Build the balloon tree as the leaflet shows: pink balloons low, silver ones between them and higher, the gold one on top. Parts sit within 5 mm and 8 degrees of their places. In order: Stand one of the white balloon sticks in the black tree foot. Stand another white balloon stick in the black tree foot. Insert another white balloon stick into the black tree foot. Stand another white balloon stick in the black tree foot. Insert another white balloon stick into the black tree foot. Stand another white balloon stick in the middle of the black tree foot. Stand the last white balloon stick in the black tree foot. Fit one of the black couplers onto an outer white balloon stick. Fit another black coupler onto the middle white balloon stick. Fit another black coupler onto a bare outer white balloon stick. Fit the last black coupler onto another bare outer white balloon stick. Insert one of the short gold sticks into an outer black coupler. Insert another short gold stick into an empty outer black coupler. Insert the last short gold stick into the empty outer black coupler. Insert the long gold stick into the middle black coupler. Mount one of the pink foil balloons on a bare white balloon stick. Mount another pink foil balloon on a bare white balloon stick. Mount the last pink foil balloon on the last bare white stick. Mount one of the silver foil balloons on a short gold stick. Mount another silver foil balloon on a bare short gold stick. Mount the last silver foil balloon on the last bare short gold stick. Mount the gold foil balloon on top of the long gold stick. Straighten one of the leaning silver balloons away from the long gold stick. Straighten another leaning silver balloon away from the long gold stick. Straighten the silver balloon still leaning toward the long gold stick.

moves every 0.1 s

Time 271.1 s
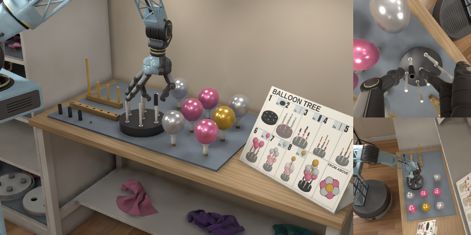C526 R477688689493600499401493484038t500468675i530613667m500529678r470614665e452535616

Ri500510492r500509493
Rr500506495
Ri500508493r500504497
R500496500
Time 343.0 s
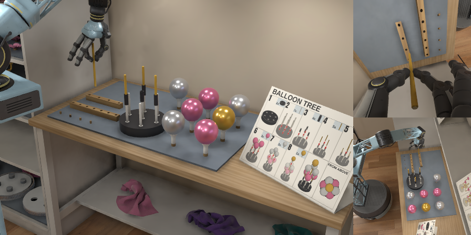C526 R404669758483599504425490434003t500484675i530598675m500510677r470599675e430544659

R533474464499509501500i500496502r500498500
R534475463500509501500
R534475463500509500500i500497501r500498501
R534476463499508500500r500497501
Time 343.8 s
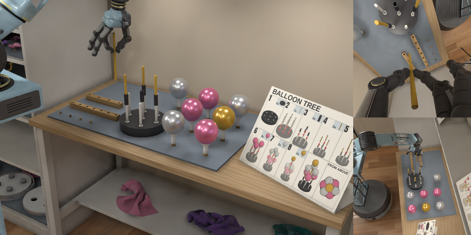C526 R433650728485598508411490455003t500484675i530594676m500510677r470594676e436522626

R534478462500508500500
R535479462500509500500
R535480462499509500500
R534480463499509501500
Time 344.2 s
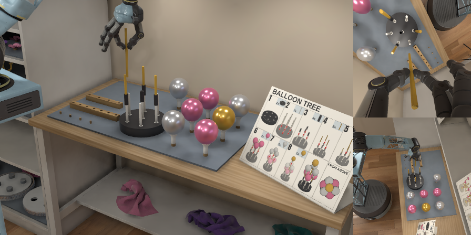C526 R446642715486598510407490466003t500484675i530594676m500510677r470594676e435515611

R532482465499509500500
R530485467500509500500
R525488472500508500500
R519493479499507500500
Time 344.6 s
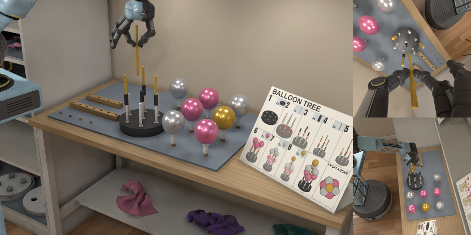C526 R460635700487598512403490479003t500484675i530594676m500510677r470594676e433510599

R513498486499506500500
R506504494
R502507498
hold
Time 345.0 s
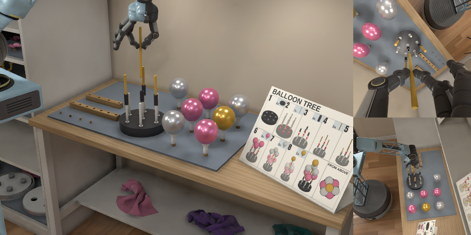C526 R462637698487598512402489483003t500484675i530594676m500510677r470594676e433509597

hold
hold
R500500500
hold
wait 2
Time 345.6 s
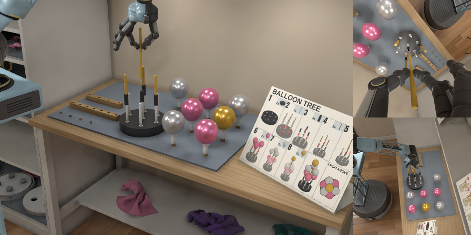C526 R462637698487598512402489483003t500484675i530594676m500510677r470594676e433510597

R500507500
R500514500
R500521500501500499500
R499524500
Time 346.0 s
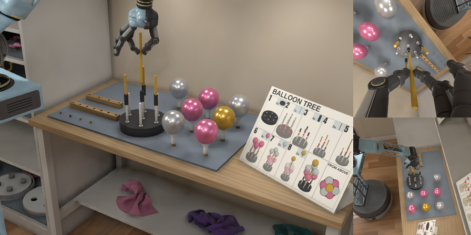C526 R462643698488598512402490483003t500484675i530594676m500510677r470594676e435511599

R499523500
R500519500
R501513499
R500509499
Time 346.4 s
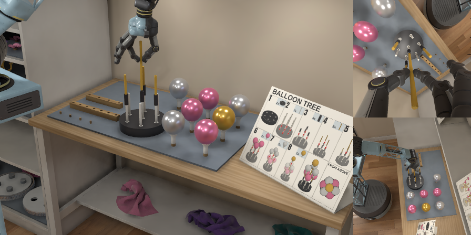C526 R462650698488598513402490483003t500484675i530594676m500510677r470594676e438514601

R499507500
R499506500
R500503500
hold
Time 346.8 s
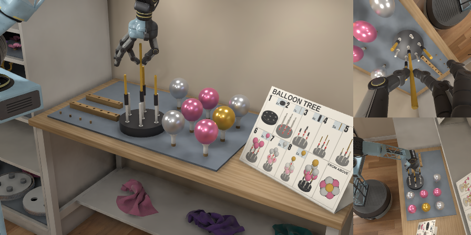C526 R462652698488598513402490483003t500484675i530594676m500510677r470594676e439515601

hold
R500501500
R500505500
R500510500
R500511500
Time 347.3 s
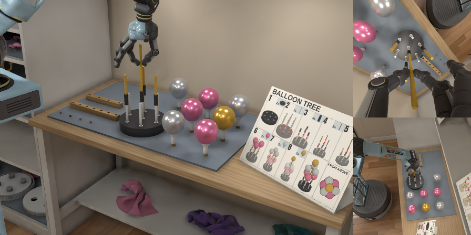C526 R462654698488598513402490483003t500484675i530594676m500510677r470594676e440516602

R500508500
hold
hold
Rt500515494m500477489
Rt500505498m500492497
